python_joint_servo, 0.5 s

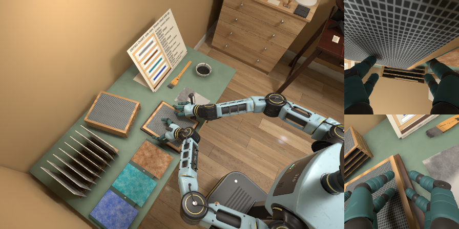R joints 73 10 -86 63 -150 50 0, 706 10 876, 77 16 -62, -12 -91 -39, 24, tips 18 -20 131, 19 20 131, -19 15 130, -19 -21 131. L joints 85 32 -102 85 37 -62 6, 676 173 877, 73 15 -67, -33 93 -14, 85, tips 19 49 132, 19 -53 131, -19 -53 131, -19 53 131. Torso joints 643. Base. Camera 379 444 1853, 29 -35 -89, -71 -70 4
right.servo_j([1.276, 0.169, -1.493, 1.108, -2.611, 0.866, 0.006])
right.gripper.move(0.024)
right.move_thumb(0.018, -0.020, 0.131)
right.move_index(0.019, 0.020, 0.131)
right.move_middle(-0.019, 0.015, 0.130)
right.move_ring(-0.019, -0.021, 0.131)
left.servo_j([1.486, 0.563, -1.776, 1.487, 0.643, -1.086, 0.104])
left.gripper.move(0.085)
left.move_thumb(0.019, 0.049, 0.132)
left.move_index(0.019, -0.053, 0.131)
left.move_middle(-0.019, -0.053, 0.131)
left.move_ring(-0.019, 0.053, 0.131)
torso.move(0.643)
base.move(0.000, 0.000, 0.000)

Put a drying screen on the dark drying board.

right.servo_j([1.346, 0.225, -1.454, 1.190, -2.527, 0.936, -0.052])
right.move_middle(-0.019, 0.017, 0.130)
right.move_ring(-0.019, -0.020, 0.131)
left.servo_j([1.558, 0.624, -1.730, 1.558, 0.720, -1.139, 0.030])
left.gripper.move(0.087)
left.move_thumb(0.018, 0.052, 0.131)
